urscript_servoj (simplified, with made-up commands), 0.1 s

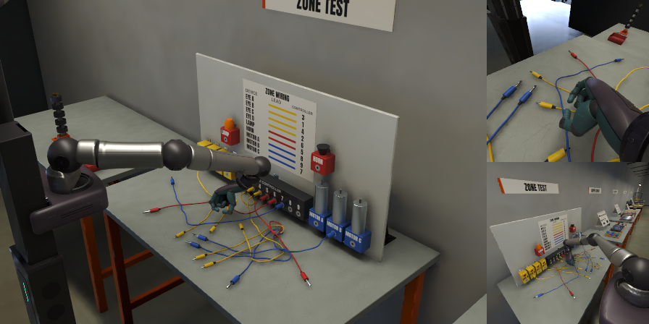R joints 38 92 52 34 143 -108 69, 517 -198 44, -43 -16 -89, -36 93 0, 6, tips 18 31 105, 19 60 105, 7 44 73, -10 40 65, -21 39 58. Torso joints 800. Base. Camera -443 -1529 1077, 56 70 -45, 77 -64 -2
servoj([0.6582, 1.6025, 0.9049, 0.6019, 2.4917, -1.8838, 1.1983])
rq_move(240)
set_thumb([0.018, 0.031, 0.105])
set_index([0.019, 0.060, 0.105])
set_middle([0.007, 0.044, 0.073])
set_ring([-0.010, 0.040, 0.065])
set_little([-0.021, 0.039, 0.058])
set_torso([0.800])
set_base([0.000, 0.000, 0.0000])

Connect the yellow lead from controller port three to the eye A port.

servoj([0.6649, 1.6016, 0.9038, 0.6138, 2.4903, -1.8763, 1.1991])
rq_move(226)
set_thumb([0.017, 0.029, 0.106])
set_index([0.018, 0.065, 0.107])
set_middle([0.007, 0.044, 0.074])
set_ring([-0.010, 0.040, 0.066])
set_little([-0.021, 0.038, 0.059])
set_base([0.000, 0.000, 0.0001])
